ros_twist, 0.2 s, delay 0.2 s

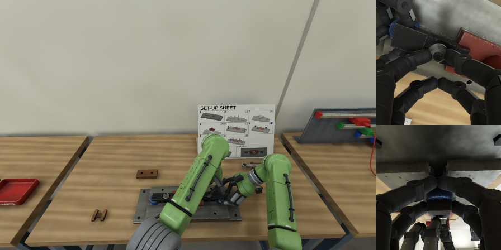R 518 -159 54, 0 65 -76, -100 0 0, 0, tips 18 -8 143, 18 7 142, -18 21 146, -18 -20 146. L 535 -90 87, 6 3 -100, -36 93 0, 12, tips 19 13 147, 18 -15 147, -18 -7 144, -18 6 144. Base. Camera 122 -4 708, 81 -2 -58, -2 -100 0

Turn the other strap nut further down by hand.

right_twist: {linear: {x: 0.000, y: 0.000, z: 0.000}, angular: {x: 0.00, y: 0.00, z: 0.00}}
right_gripper: {position: 0.000}
right_thumb: {thumb_x: 0.000, thumb_y: -0.058, thumb_z: 0.029}
right_index: {index_x: 0.000, index_y: 0.083, index_z: 0.044}
right_middle: {middle_x: 0.000, middle_y: 0.083, middle_z: 0.044}
right_ring: {ring_x: 0.000, ring_y: -0.081, ring_z: 0.044}
left_twist: {linear: {x: -0.014, y: -0.037, z: 0.001}, angular: {x: 0.01, y: -0.04, z: -2.16}}
left_gripper: {position: 0.000}
left_thumb: {thumb_x: 0.000, thumb_y: 0.000, thumb_z: 0.000}
left_index: {index_x: 0.000, index_y: 0.000, index_z: 0.000}
left_middle: {middle_x: 0.000, middle_y: 0.000, middle_z: 0.000}
left_ring: {ring_x: 0.000, ring_y: 0.000, ring_z: 0.000}
cmd_vel: {linear: {x: 0.000, y: 0.000}, angular: {z: 0.00}}
